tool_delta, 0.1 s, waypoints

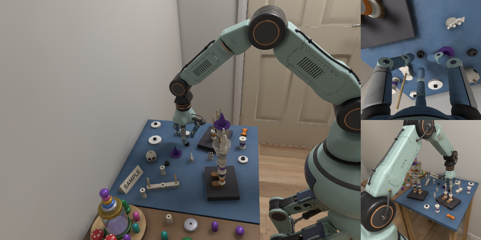R -35 701 840, 0 100 0, -94 0 -35, 33, tips 0 -24 146, 21 13 147, -22 13 147. Base. Camera 1549, -5 59 81, 100 8 0

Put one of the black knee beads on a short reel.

R499500531499500501501t500499500i500500500m500500500 B499500501
